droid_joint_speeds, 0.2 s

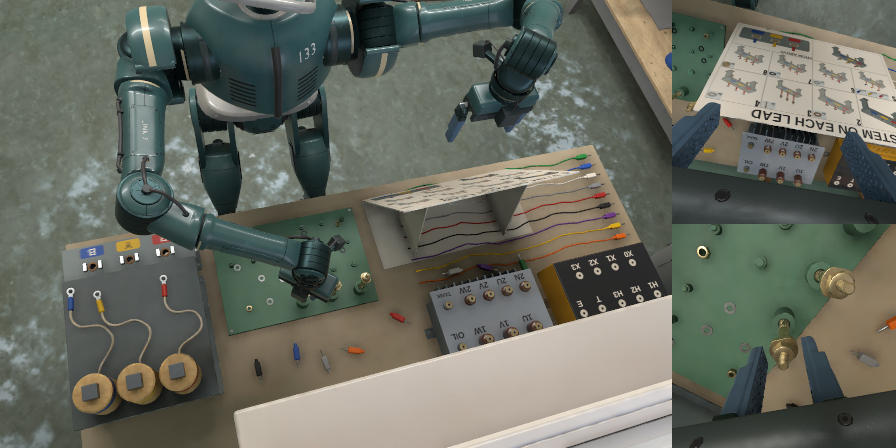R joints 94 11 -107 80 -82 74 -72, 487 -7 890, -1 0 -100, 66 76 0, 32. L joints 148 71 -112 110 -60 115 -138, 330 349 1183, 0 0 -100, 0 100 0, 110. Torso joints 384. Base. Camera 763 -142 1987, -35 20 -92, 25 96 11

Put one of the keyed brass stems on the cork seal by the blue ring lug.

[0.01, 0.00, 0.01, 0.00, 0.01, 0.02, 0.00, 0.71, 0.01, -0.01, 0.01, -0.03, 0.01, 0.02, -0.01, 0.00, -0.009, 0.000, 0.000, 0.00]
